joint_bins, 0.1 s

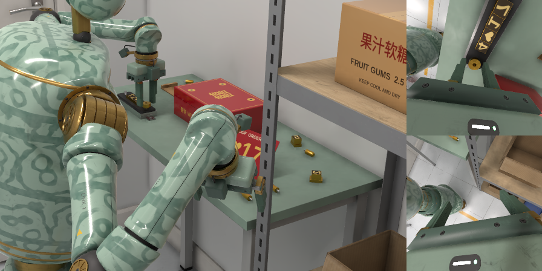R joints -9 57 65 134 -123 137 -75, 324 -387 981, 32 43 -84, 80 -60 0, 110. L joints 111 98 -101 121 -126 106 105, 366 466 851, -2 -1 -100, 91 42 -2, 37. Torso joints 209. Base. Camera -57 -1398 1581, 28 87 -40, 95 -30 2

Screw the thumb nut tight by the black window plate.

128 128 128 128 128 128 128 255 127 127 129 128 128 128 170 86 128 128 128 128
